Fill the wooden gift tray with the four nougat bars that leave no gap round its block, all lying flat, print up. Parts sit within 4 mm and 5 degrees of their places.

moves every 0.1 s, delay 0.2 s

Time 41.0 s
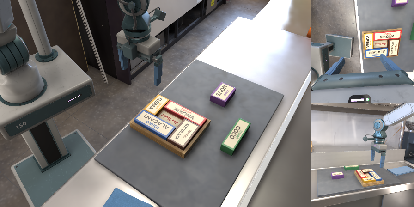C546 R487627398501600501580500440110e406534407

hold
hold
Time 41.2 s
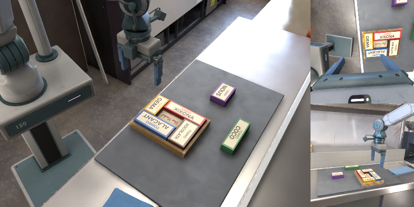C546 R487627398501600501580500440110e406534407

hold
hold
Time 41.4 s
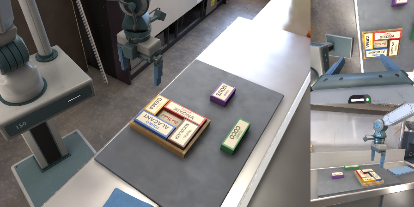C546 R487627398501600501580500440110e406534407

hold
hold
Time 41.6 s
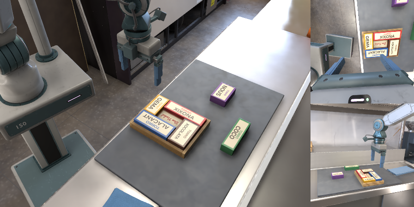C546 R487627398501600501580500440110e406534407

hold
hold
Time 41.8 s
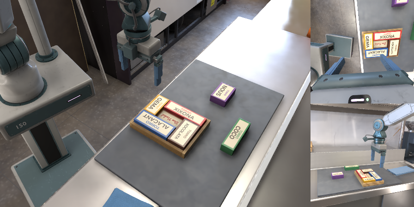C546 R487627398501600501580500440110e406534407

done
